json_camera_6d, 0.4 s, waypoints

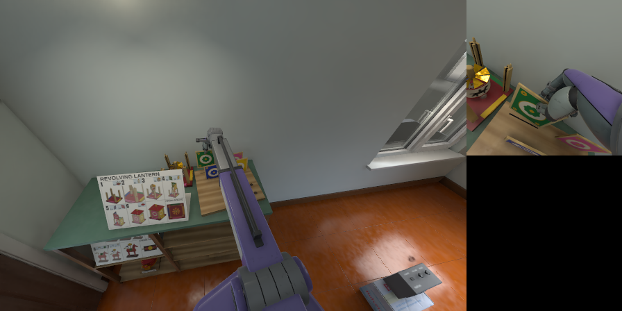R -184 -26 1031, -20 79 58, -29 -62 73, 1, tips 16 39 122, 23 55 121, 7 54 123, -8 29 71, -17 31 63. Base. Camera 860, 0 -76 -65
{"arm": {"position": [-0.184, -0.026, 1.031], "rotation": [-0.936, 0.022, -0.351, -0.289, -0.617, 0.732], "gripper": 0.001, "thumb": [0.016, 0.039, 0.122], "index": [0.023, 0.055, 0.121], "middle": [0.007, 0.054, 0.123], "ring": [-0.008, 0.029, 0.071], "little": [-0.017, 0.031, 0.063]}, "base": [0.000, 0.000, 0.000]}

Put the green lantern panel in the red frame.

{"arm": {"position": [-0.294, -0.112, 0.973], "rotation": [-0.943, 0.015, -0.334, -0.267, -0.634, 0.725], "gripper": 0.000, "thumb": [0.015, 0.044, 0.121], "index": [0.023, 0.053, 0.120], "middle": [0.006, 0.052, 0.122], "ring": [-0.008, 0.029, 0.070], "little": [-0.016, 0.031, 0.063]}, "base": [0.000, 0.000, 0.000]}
